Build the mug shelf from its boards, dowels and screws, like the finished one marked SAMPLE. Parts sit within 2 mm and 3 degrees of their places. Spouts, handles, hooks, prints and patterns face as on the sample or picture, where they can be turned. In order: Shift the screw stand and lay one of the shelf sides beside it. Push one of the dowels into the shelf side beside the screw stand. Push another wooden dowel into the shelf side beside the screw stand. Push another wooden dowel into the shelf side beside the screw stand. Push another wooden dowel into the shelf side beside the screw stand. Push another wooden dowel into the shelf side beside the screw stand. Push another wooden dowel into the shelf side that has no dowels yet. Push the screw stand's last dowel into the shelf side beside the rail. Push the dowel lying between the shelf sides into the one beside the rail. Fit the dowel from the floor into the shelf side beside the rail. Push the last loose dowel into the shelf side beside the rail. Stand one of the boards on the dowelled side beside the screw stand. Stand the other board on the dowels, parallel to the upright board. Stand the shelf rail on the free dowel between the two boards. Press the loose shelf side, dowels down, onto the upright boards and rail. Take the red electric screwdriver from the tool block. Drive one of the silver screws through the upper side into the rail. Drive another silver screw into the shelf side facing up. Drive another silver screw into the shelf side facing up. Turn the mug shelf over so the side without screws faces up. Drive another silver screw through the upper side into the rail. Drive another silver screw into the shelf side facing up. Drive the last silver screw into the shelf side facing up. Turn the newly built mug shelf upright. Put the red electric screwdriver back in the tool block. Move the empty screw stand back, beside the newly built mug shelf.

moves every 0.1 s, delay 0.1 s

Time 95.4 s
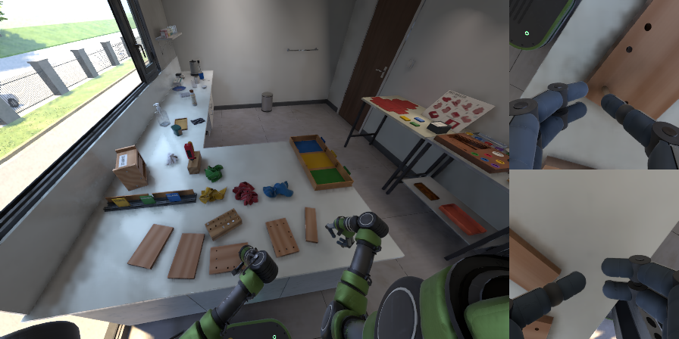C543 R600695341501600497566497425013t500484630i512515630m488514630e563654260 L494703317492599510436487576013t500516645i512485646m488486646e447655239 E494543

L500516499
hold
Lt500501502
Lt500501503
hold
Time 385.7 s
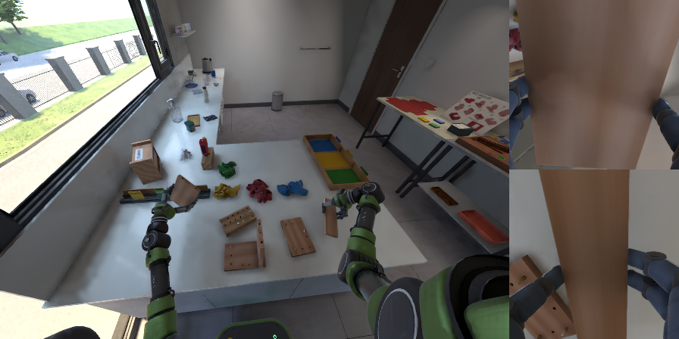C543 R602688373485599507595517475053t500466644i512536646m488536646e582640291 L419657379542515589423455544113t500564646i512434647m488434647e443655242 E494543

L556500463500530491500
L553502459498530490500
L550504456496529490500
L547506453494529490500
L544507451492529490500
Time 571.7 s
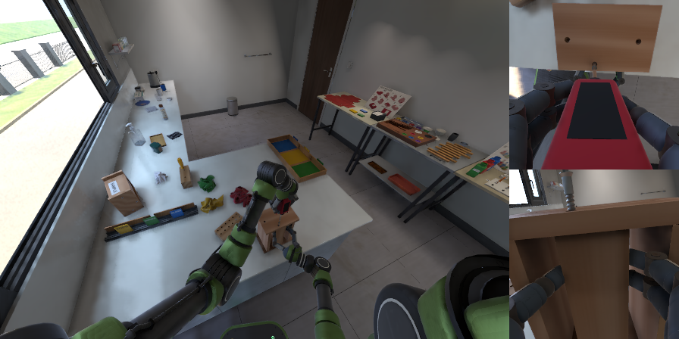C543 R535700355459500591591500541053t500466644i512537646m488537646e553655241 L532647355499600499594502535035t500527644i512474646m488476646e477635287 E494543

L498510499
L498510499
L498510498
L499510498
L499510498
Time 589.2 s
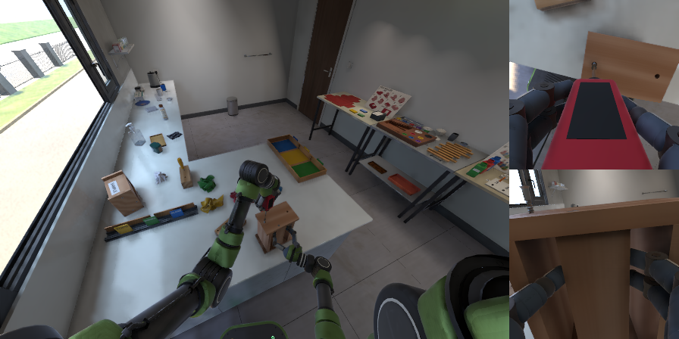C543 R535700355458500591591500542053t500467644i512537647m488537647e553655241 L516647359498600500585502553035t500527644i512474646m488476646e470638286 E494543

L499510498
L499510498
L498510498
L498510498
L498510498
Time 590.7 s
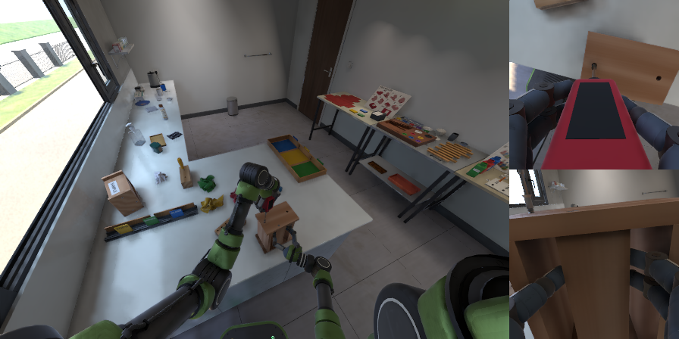C543 R535700355458500591591501542053t500467644i512537647m488537647e553655241 L516649359498600500585502553035t500527644i512474646m488476646e469639285 E494543

L498510498
L499510498
L499510498
L499510498
L499510498
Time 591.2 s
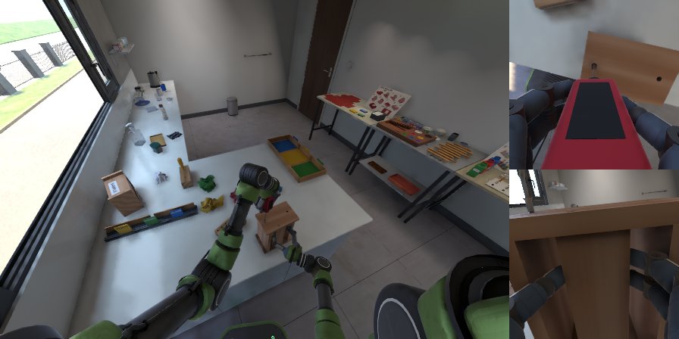C543 R535700355458500591591501542053t500467644i512537647m488537647e553655241 L516650359498600500584502554035t500527644i512473646m488476646e469639284 E494543

L499510498
L499510498
L499510498
L499510498
L499510498
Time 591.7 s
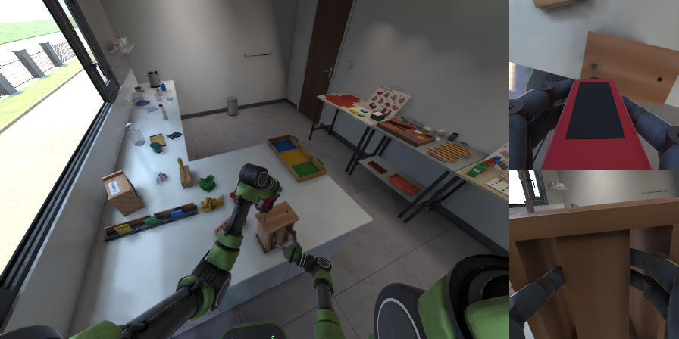C543 R535700355458500591591501542053t500467644i512537647m488537647e553655241 L516650359498600500584502554035t500527644i512473646m488476646e469639284 E494543

L499510498
L498510498
L498510498
L498510498
L499510498
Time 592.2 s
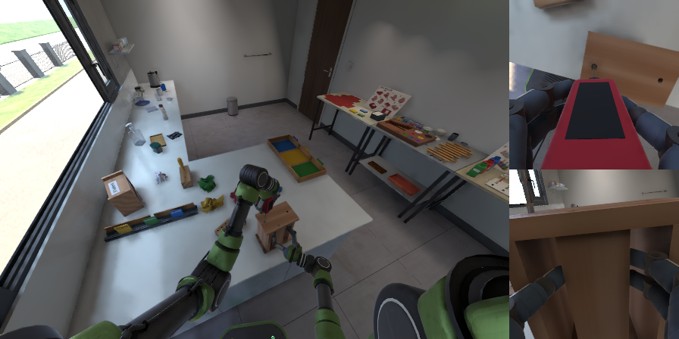C543 R535700355458500591591501542053t500467644i512537647m488537647e553655241 L515651359498600500584502554035t500527644i512473646m488476646e469639284 E494543

L499510498
L499510498
L499510498
L499510498
L499510498
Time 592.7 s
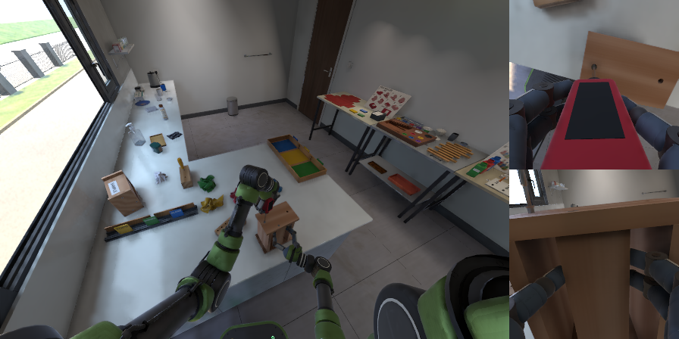C543 R535700355458500591591501542053t500467644i512537647m488537647e553655241 L516652359498600500584502554035t500527644i512473646m488476646e469640284 E494543

L499510498
L499510498
L499511498
hold
hold
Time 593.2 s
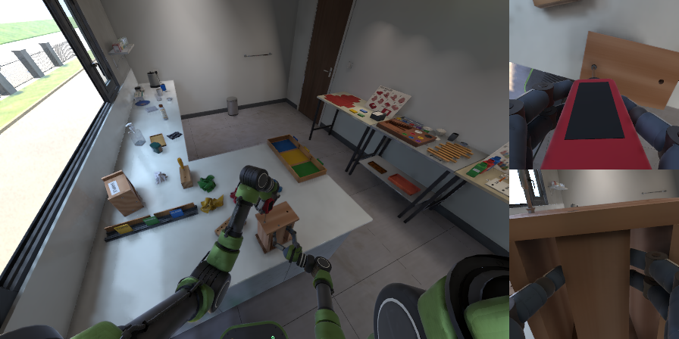C543 R535700355458500591591501542053t500467644i512537647m488537647e553655241 L516652360498600500584502555035t500527644i512473646m488476646e469640284 E494543

L498510498
L498510498
L498510498
L499510498
L499510498
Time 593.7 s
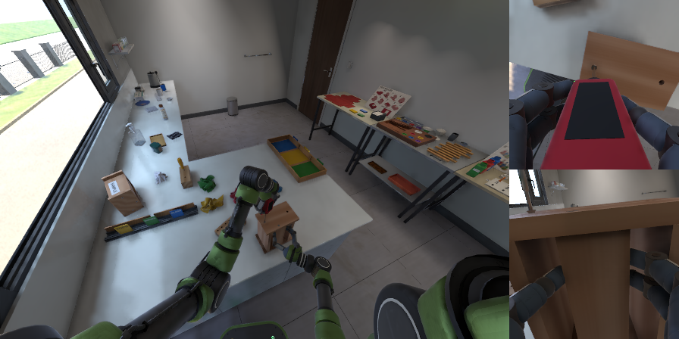C543 R535700355459500591591501541053t500467644i512537647m488537647e553655241 L515653360498600500584502555035t500527644i512473646m488476646e468640283 E494543

L499511498
hold
hold
L499510497
L499510497
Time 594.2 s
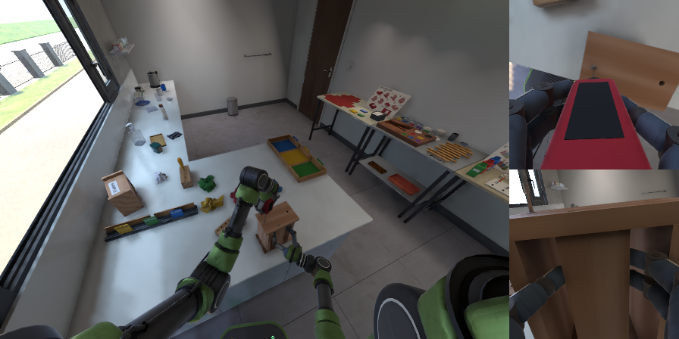C543 R535700355459500591591501541053t500467644i512537647m488537647e553655241 L516654360498600500583502555035t500527644i512473646m488476646e468640283 E494543

L499510497
hold
hold
L498507498500499500500
L498504498500494500500
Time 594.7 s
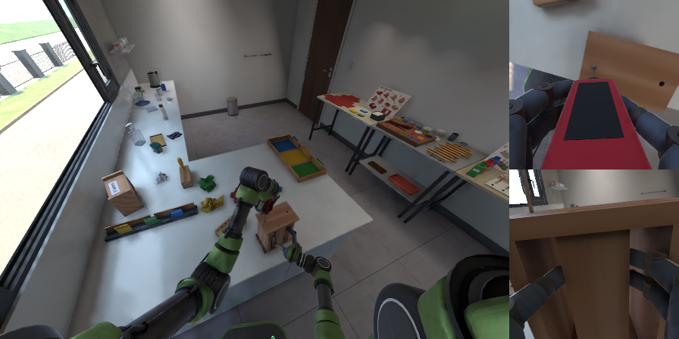C543 R535700355459500591591501541053t500467644i512537647m488537647e553655241 L516654360498600500583502556035t500527644i512473646m488476646e468640283 E494543

L499503498500490500500
L499501498500491500500
L499498498500494500500
L499496498
L499492498500499499500
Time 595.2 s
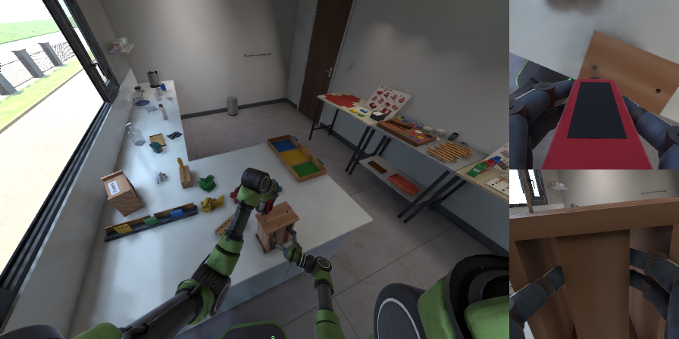C543 R535700354459500591591501541053t500467644i512537646m488537647e553655240 L515653359498600499575502566035t500527644i512474646m488476646e469641281 E494543

L499488498
L499489498
hold
hold
hold
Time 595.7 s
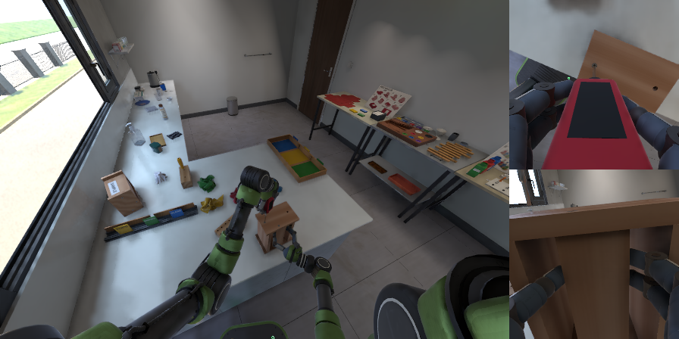C543 R535700354459500591591501541053t500467644i512537646m488537647e553655240 L515651359499600500575501566035t500527644i512474646m488476646e469640282 E494543

L493497504500502500500
L485496509500504500500
L472494519500506500500
L462492526500509500500
L452490534500511500500
L447489537500512500500
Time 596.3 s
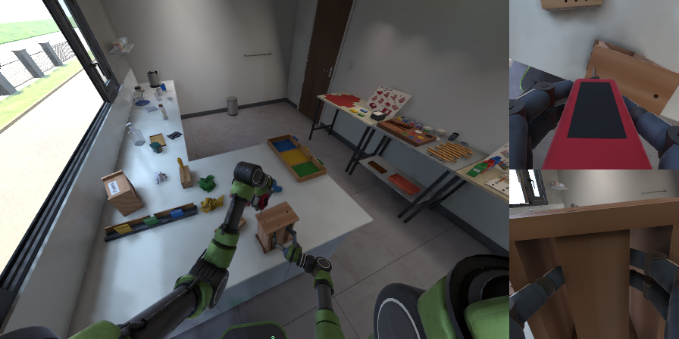C543 R535700354459500591591501541053t500467644i512537646m488537647e553655240 L508649364499600499579501562035t500527644i512474646m488476646e466639286 E494543

L445489539500512500500
L445490539500513500500
L445496539500513500500
L447505537500513500500
L455524531500510500500
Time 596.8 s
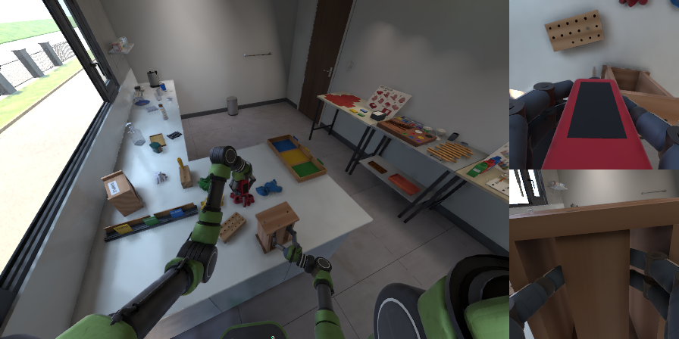C543 R535700354459500591591501541053t500467644i512537646m488537647e553655240 L487646380499600499589502546035t500527644i512474646m488476646e457631298 E494543

L466541523500508500500
L480556512
L491563505
L497566500
L500567498
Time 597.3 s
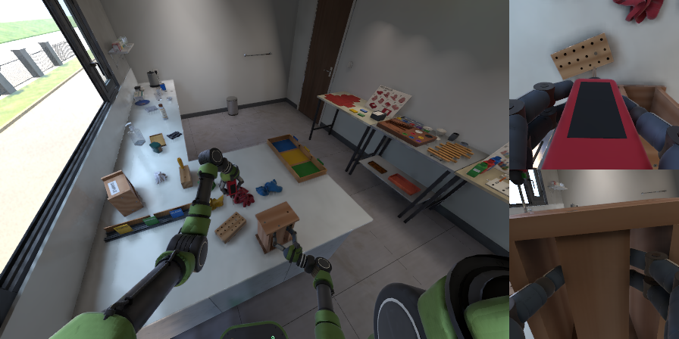C543 R535700354459500591591500541053t500467644i512537646m488537647e553655239 L473663390499600498593502537035t500527644i512474646m488476646e451629301 E494543

L500563498
L500557497
L500545498
Rt500536487i500467489m500467490 L500532498
L500518498
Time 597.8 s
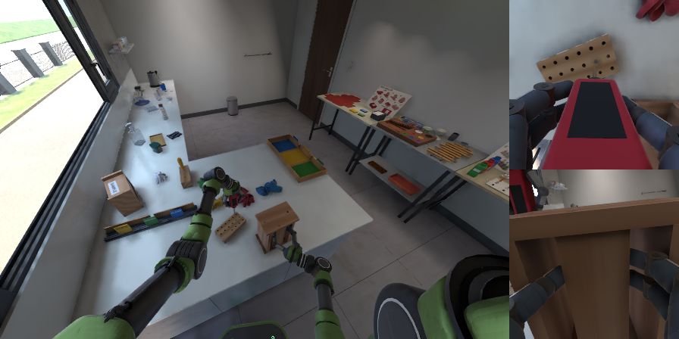C543 R535700354459500591591500541053t500467644i512537646m488537647e553655239 L473688390498600498593502537035t500527644i512474646m488476646e451632298 E494543

hold
hold
hold
hold
L500504499
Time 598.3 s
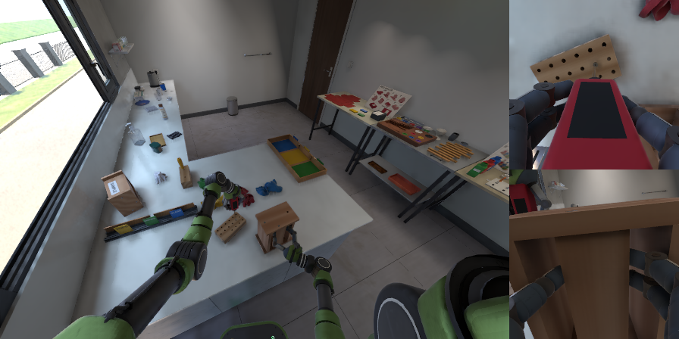C543 R535700354458500591591500542053t500467644i512537646m488537646e553655240 L473693390498600499593502537035t500527644i512474646m488476646e451633297 E494543

L500509499
L501512499
L501511500
L500509499
L500507499
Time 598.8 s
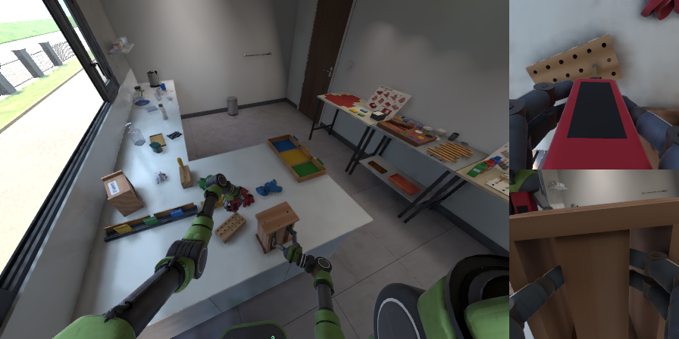C543 R535700354458500591591500542053t500467644i512537646m488537646e553655240 L474698390498600499593502537035t500527644i512474646m488476646e451632298 E494543

L499505499
L499504499
L499503499
hold
L499500498
